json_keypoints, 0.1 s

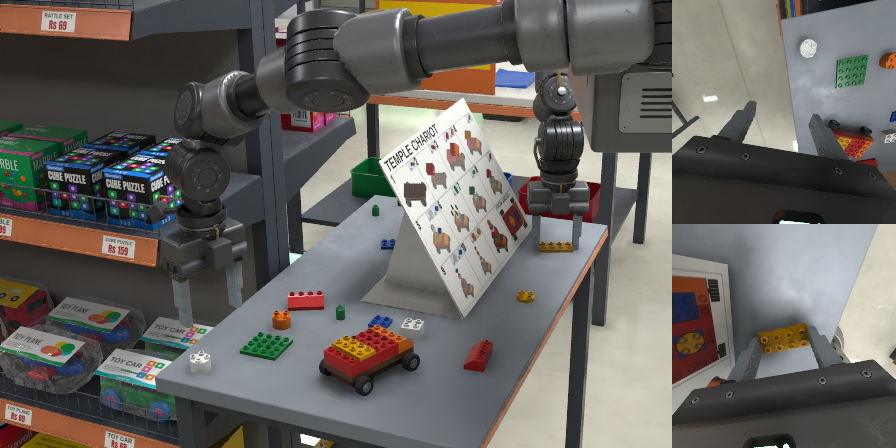R 112 -469 13, 0 0 -100, -100 -6 0, 63. L 640 100 149, 0 0 -100, -65 -76 0, 74. Base. Camera 269 1327 788, 14 -92 -38, -99 -13 -4
{"right": {"points": [112.7, -468.5, 132.9, 153.5, -466.7, 12.7, 70.9, -471.3, 13.1]}, "left": {"points": [640.1, 100.1, 268.8, 609.2, 64.2, 148.9, 670.4, 136.2, 148.8]}, "base": [0.0, 0.0, 0.000]}

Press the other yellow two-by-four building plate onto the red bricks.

{"right": {"points": [113.8, -466.5, 153.2, 149.7, -464.7, 33.0, 77.0, -468.8, 33.3]}, "left": {"points": [640.5, 100.3, 268.8, 609.5, 64.4, 148.9, 670.7, 136.4, 148.7]}, "base": [0.0, 0.0, 0.001]}
